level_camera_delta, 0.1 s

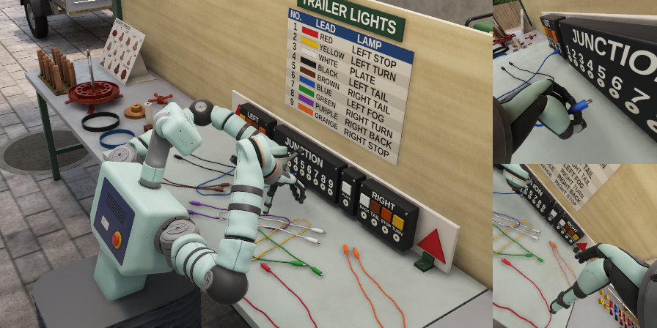R 91 777 1152, 0 100 0, 84 0 54, 81, tips 13 -10 103, 18 89 104, 3 90 105. L 155 1041 1701, 52 85 9, 41 -16 -90, 1, tips 15 -28 89, 16 -47 91, 5 -37 53. Base. Camera 1918, 0 50 87, 100 0 0

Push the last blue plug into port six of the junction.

R500500500 L519518507499489499499t503484491i503515490m500500500
